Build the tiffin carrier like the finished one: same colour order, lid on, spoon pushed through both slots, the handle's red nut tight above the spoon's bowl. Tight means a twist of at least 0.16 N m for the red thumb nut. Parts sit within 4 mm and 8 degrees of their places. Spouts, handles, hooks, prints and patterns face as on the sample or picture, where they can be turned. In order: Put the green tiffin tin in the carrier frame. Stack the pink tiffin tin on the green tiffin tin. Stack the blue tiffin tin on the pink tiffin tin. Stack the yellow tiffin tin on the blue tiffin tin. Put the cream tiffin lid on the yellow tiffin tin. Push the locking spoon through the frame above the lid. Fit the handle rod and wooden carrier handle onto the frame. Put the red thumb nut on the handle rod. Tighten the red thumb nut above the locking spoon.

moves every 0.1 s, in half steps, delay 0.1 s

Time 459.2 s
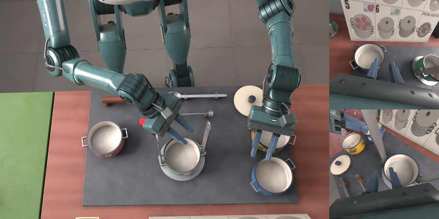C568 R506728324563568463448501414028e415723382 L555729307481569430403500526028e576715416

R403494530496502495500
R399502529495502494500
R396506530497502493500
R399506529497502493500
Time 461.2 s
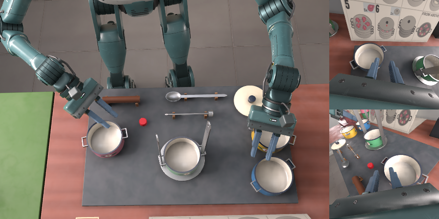C568 R455735336569557455444502417028e368727414 L555729307481569430403500526028e576716416

R510512492
hold
hold
R499498502500500500472
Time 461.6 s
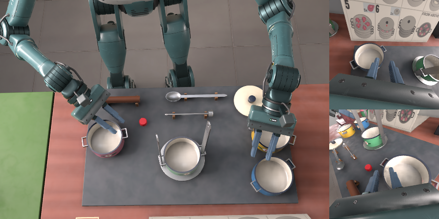C568 R458739334568557455444501417028e372729413 L555729307481569430403500526028e576716416

hold
R500500500
hold
hold
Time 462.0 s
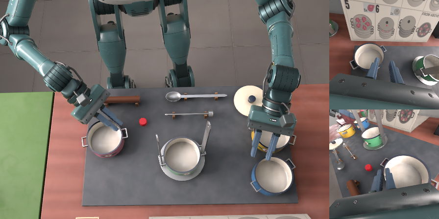C568 R458739334568557455444501417008e371729413 L555729307481569430403500526028e576716416

hold
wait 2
R502484501
R505466506
R515446518
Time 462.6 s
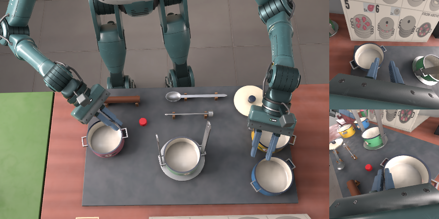C568 R458738335569557455444502417007e371729412 L555729307481569430403500526028e576716416

R524434532499498502500
R531436536
R536444533
R549436525499500502500
